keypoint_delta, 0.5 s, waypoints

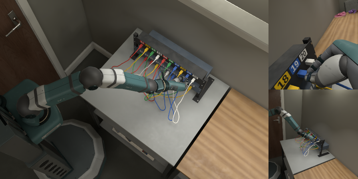R 258 1467 675, 48 53 70, 82 -1 -57, 0, tips 14 40 124, 16 55 126, 6 44 69. Base. Camera 2480, -1 92 38, 100 1 0

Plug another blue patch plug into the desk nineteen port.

R497501494478500514525499481t501478500i499523499m500500504 B501500503
